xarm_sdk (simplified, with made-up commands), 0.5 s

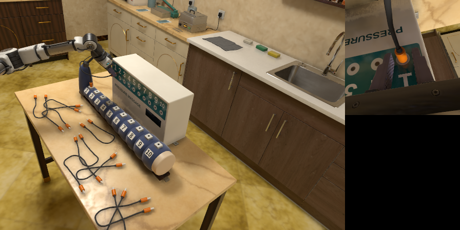R 894 143 1014, 51 2 -86, -1 100 1, 30. Base. Camera 281 -960 1687, 58 56 -59, 75 -64 13
arm.set_servo_cartesian([894.0, 142.8, 1013.6, 179.2, 30.7, -179.8])
arm.set_gripper_position(231)
base.move(0.0, 0.0, 0.0)

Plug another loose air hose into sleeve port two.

arm.set_servo_cartesian([852.9, 143.2, 1117.6, 179.7, 3.2, -180.1])
base.move(0.2, 0.0, 0.0)
